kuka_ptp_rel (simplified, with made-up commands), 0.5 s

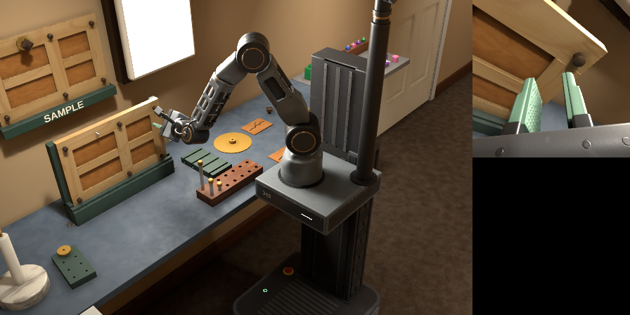R joints 48 22 129 -131 62 112, 293 -444 1086, 0 -99 -12, -70 -9 71, 27. Torso joints 542. Base. Camera 1170 875 1964, -57 -61 -56, -71 70 -5

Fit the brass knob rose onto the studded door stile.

PTP_REL {A1 -0.70, A2 0.30, A3 -0.32, A4 1.20, A5 -0.32, A6 -0.62}
GRIP(54.2)
